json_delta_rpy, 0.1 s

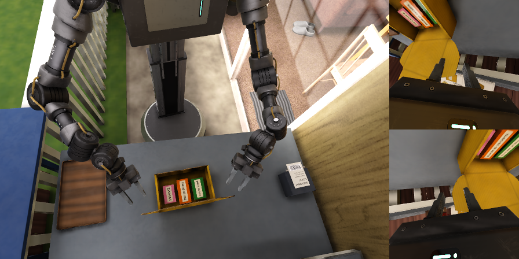R 622 -289 171, 68 27 -68, -32 95 5, 46. L 681 92 185, 52 -56 -64, 66 74 -11, 43. Base. Camera 742 -162 1023, -36 18 -91, 28 96 8

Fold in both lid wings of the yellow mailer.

{"right": {"position": {"x": 14.6, "y": 0.5, "z": 8.0}, "rotation": {"roll": -1.3, "pitch": -0.3, "yaw": 6.6}}, "left": {"position": {"x": 6.5, "y": -1.4, "z": 4.1}, "rotation": {"roll": 2.0, "pitch": -0.8, "yaw": -3.4}}}
